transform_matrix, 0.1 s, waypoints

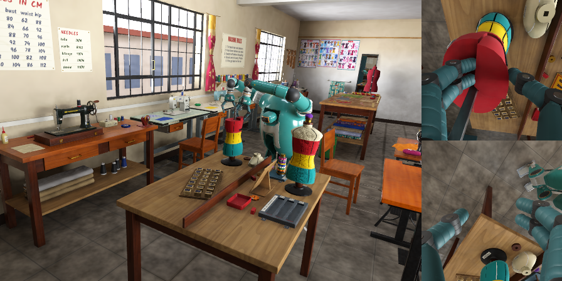R 295 -331 1072, 1 0 -100, -86 51 -1, 59, tips 0 -39 146, 12 38 146, -12 38 147. L 498 69 1115, 16 -6 -99, -35 93 -11, 36, tips 0 27 145, 12 -25 146, -12 -27 147. Base. Camera 1797 1561 1492, -55 -79 -27, -82 56 5
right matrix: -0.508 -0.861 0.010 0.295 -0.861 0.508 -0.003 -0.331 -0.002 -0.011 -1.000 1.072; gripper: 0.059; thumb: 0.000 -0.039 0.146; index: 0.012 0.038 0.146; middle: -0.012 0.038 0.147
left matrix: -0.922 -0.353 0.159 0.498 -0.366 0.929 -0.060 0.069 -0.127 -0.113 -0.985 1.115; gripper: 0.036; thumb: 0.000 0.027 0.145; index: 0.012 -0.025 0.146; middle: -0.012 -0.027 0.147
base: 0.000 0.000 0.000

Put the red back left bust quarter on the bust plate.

right matrix: -0.508 -0.861 0.010 0.295 -0.861 0.508 -0.003 -0.331 -0.003 -0.011 -1.000 1.072; gripper: 0.060; thumb: 0.000 -0.040 0.146
left matrix: -0.921 -0.356 0.160 0.498 -0.368 0.928 -0.051 0.069 -0.130 -0.106 -0.986 1.114; gripper: 0.022; thumb: 0.000 0.024 0.144; index: 0.012 -0.022 0.145; middle: -0.012 -0.023 0.146
